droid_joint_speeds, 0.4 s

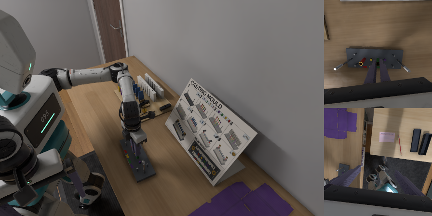R joints 144 62 -102 110 -52 115 -71, 320 -300 313, 0 0 -100, -82 -57 0, 128. L joints 90 20 -86 93 -90 94 -67, 453 48 67, 0 0 -100, 65 -76 0, 12. Torso joints 330. Base. Camera 599 -490 822, -4 74 -67, 100 6 0

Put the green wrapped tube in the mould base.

[0.00, 0.00, 0.00, 0.00, 0.00, 0.00, 0.00, 0.00, 0.00, 0.00, 0.00, 0.00, 0.00, 0.00, 0.00, 0.79, 0.001, 0.000, 0.000, 0.000]
